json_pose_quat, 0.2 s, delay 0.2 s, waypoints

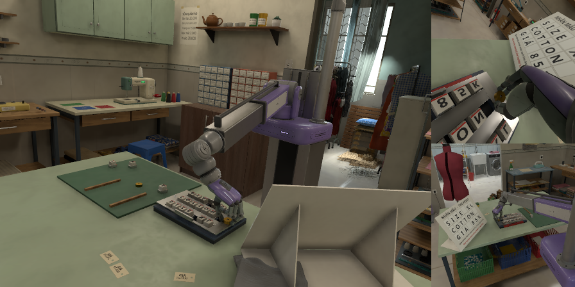R 729 314 47, 0 0 -100, -48 88 0, 21, tips 15 30 122, 24 66 123, 6 65 123, -8 31 78, -18 32 70. Base. Camera 1357 857 518, -68 -68 -27, -72 69 8
{"arm": {"position": [0.729, 0.314, 0.047], "rotation": [0.000, -0.248, 0.969, -0.001], "gripper": 0.021, "thumb": [0.015, 0.030, 0.122], "index": [0.024, 0.066, 0.123], "middle": [0.006, 0.065, 0.123], "ring": [-0.008, 0.031, 0.078], "little": [-0.018, 0.032, 0.070]}, "base": [0.000, 0.000, 0.000]}

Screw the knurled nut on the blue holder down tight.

{"arm": {"position": [0.728, 0.313, 0.047], "rotation": [0.000, 0.163, 0.987, -0.002], "gripper": 0.001, "thumb": [0.019, 0.057, 0.109], "index": [0.022, 0.052, 0.119], "middle": [0.005, 0.049, 0.116], "ring": [-0.008, 0.030, 0.074], "little": [-0.017, 0.031, 0.066]}, "base": [-0.001, 0.000, 0.000]}
